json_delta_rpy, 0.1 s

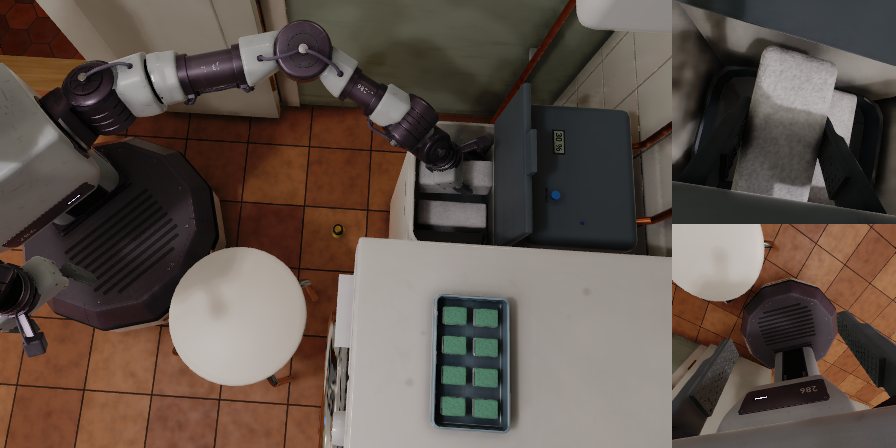R 308 -46 802, 0 0 -100, 0 -100 0, 104. L 563 709 517, 39 38 -84, 70 -71 0, 60. Camera 668 235 1709, -18 15 -97, 66 75 0

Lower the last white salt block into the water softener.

{"left": {"position": {"x": 1.1, "y": 1.4, "z": -5.6}, "grip": 0.48}}
